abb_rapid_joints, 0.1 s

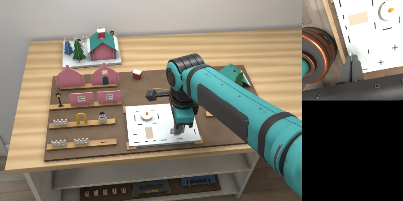R joints -35 -4 113 0 70 107, 506 308 71, 0 1 -100, 95 31 0, 2. Camera -107 299 841, 67 10 -73, 18 -98 3
MoveAbsJ [-34.5,-3.7,113.2,0.4,70.3,106.6], vmax, fine, tool0;
g_MoveTo 2.1;

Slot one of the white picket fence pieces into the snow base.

MoveAbsJ [-33.7,-3.7,114.7,0.0,68.8,105.9], vmax, fine, tool0;
g_MoveTo 0.0;
